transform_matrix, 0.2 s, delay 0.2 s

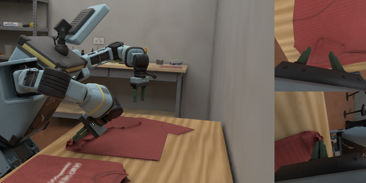R 307 -245 47, -72 0 -69, -69 0 72, 3. L 487 234 143, 1 0 -100, -44 -90 -1, 60. Base. Camera 788 -1614 492, -16 97 -16, 98 17 5
right matrix: 0.004 -0.689 -0.724 0.307 -1.000 -0.001 -0.003 -0.245 0.001 0.724 -0.689 0.047; gripper: 0.003
left matrix: 0.899 -0.439 0.008 0.487 -0.439 -0.899 0.003 0.234 0.006 -0.006 -1.000 0.143; gripper: 0.060
base: 0.000 0.000 0.000

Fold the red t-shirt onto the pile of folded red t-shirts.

right matrix: 0.004 -0.689 -0.724 0.327 -1.000 -0.001 -0.004 -0.246 0.002 0.724 -0.689 0.045; gripper: 0.000
